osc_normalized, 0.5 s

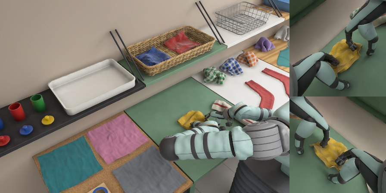R 438 -6 16, 12 22 -97, 98 13 15, 38, tips 12 14 104, 18 64 106, 4 65 105. L 438 84 17, 11 -18 -98, -98 16 -13, 56, tips 13 -5 104, 18 -74 105, 4 -74 105. Base. Camera -146 796 1028, 64 -42 -65, -58 -81 -4

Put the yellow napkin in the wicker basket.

[0.003, 0.000, 0.103, -0.002, -0.007, 0.001, 0.04, 0.003, 0.004, -0.004, 0.000, 0.000, 0.000, 0.000, 0.000, 0.000, 0.006, 0.002, 0.117, -0.002, -0.008, -0.013, -0.38, 0.000, 0.000, 0.000, 0.000, 0.000, 0.000, 0.000, 0.000, 0.000, 0.000, 0.000, 0.000]
